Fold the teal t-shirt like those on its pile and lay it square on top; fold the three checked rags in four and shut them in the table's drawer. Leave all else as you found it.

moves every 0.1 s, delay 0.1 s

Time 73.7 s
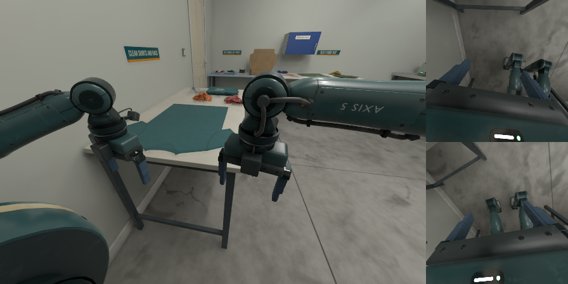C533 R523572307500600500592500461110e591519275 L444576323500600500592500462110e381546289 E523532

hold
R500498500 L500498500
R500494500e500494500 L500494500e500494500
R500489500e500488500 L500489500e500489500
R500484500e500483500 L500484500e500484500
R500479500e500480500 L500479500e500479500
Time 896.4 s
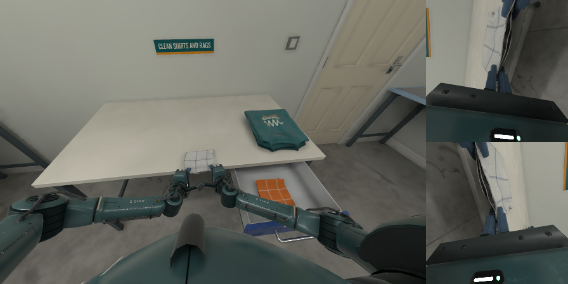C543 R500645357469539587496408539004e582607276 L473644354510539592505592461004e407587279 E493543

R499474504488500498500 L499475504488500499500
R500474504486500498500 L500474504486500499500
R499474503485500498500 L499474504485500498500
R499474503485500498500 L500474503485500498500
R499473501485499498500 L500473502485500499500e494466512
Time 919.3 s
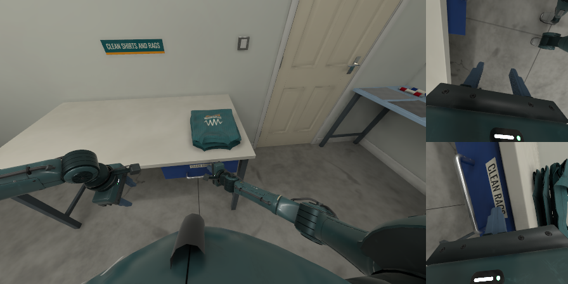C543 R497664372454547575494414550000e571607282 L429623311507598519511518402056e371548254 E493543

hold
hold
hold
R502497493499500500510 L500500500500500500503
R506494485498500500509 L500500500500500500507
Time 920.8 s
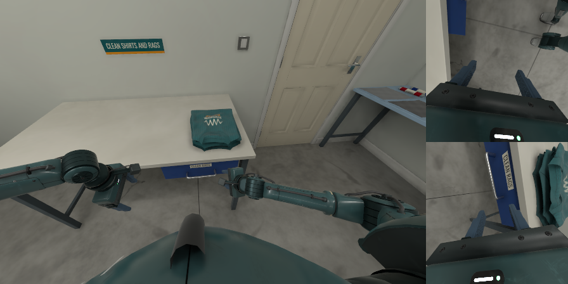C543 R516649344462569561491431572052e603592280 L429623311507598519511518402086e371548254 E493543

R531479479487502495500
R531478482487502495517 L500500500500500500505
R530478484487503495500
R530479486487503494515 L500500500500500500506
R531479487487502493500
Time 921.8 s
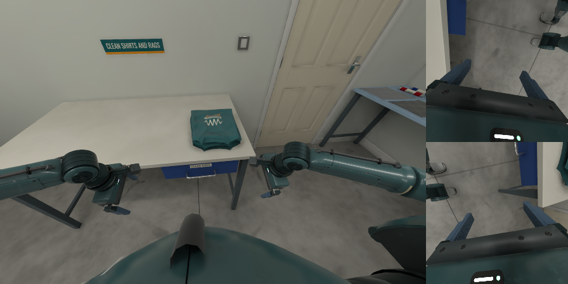C543 R549626326485596524490474596109e623565277 L429623311507598519511518402107e371548254 E493543

R509493499
hold
hold
hold
hold
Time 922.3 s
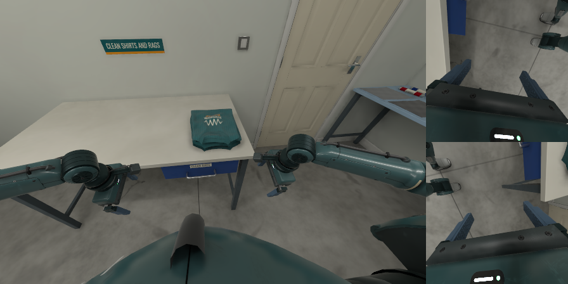C543 R553623325487597520490479597109e624563276 L429623311507598519511518402107e371548254 E493543

hold
hold
hold
hold
hold
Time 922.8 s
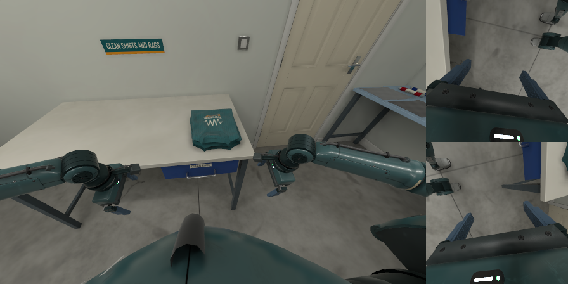C543 R553623325487597520490479597109e624563277 L429623311507598519511518402107e371548254 E493543

done
